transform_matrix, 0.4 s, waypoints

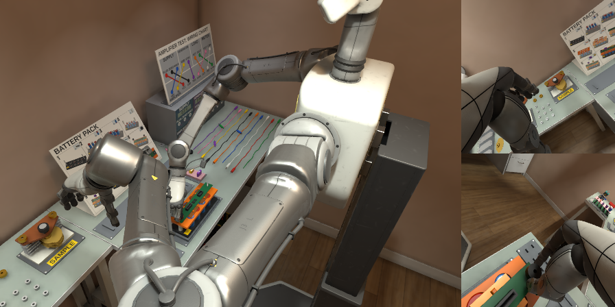R 463 94 100, 0 -1 -100, -36 93 -1, 11, tips 15 31 134, 16 68 135, 7 48 67, -11 47 60. L 465 401 423, 0 0 -100, -100 0 0, 104, tips 9 10 133, 25 -112 135, 7 -113 135, -11 -113 131. Base. Camera -19 739 1013, 33 -71 -62, -89 -46 5
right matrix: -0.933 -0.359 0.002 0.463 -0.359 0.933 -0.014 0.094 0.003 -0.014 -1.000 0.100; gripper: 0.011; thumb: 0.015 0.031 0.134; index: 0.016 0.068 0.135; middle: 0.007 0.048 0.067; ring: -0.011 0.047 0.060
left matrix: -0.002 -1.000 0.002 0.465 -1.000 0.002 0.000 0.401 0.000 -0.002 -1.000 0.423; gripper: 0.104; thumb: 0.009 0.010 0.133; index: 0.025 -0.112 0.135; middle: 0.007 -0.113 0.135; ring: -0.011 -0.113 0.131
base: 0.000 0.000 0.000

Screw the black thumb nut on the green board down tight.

right matrix: -0.868 0.497 -0.002 0.459 0.497 0.868 0.002 0.097 0.003 0.001 -1.000 0.101; gripper: 0.000; thumb: 0.016 0.047 0.129; index: 0.019 0.053 0.130; middle: 0.007 0.048 0.068; ring: -0.011 0.046 0.061
left matrix: 0.000 -1.000 -0.001 0.464 -1.000 0.000 -0.001 0.401 0.001 0.001 -1.000 0.423
base: 0.000 0.001 0.000
